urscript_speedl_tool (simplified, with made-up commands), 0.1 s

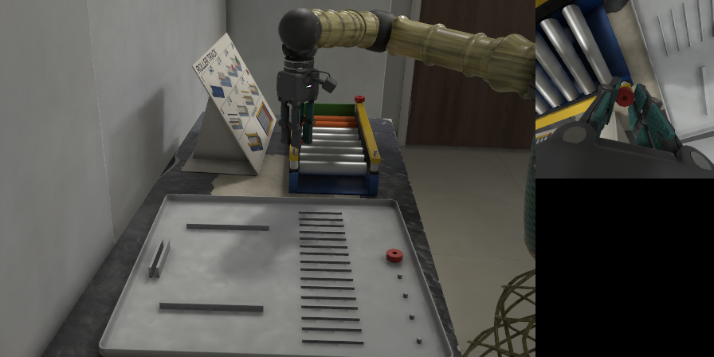R 67 441 1209, 0 100 0, -68 0 -74, 25. Base. Camera 1335, 0 41 91, 100 -1 0

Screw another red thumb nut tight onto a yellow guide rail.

speedl(in_tool([0.000, 0.007, 0.041, 0.00, 0.00, 0.00]), a=5)
rq_move(253)
set_base([0.000, 0.000, 0.00])
